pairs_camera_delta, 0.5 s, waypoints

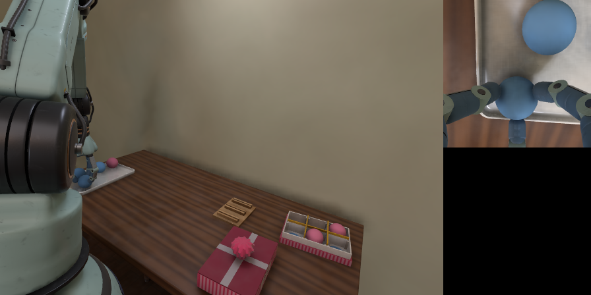R -468 101 807, -8 94 33, 81 -14 57, 36, tips 0 -26 147, 22 13 147, -22 13 147. Base. Camera 435, 7 -94 -33

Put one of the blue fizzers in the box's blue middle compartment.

position x=+1 y=-12 z=-4 rotation rx=+0.0 ry=+0.0 rz=-0.3 grip=-17 thumb thumb_x=+0 thumb_y=+10 thumb_z=-4 index index_x=-13 index_y=-8 index_z=-6 middle middle_x=+12 middle_y=-7 middle_z=-6 | base forward=+0 left=+0 turn_left=+0.0
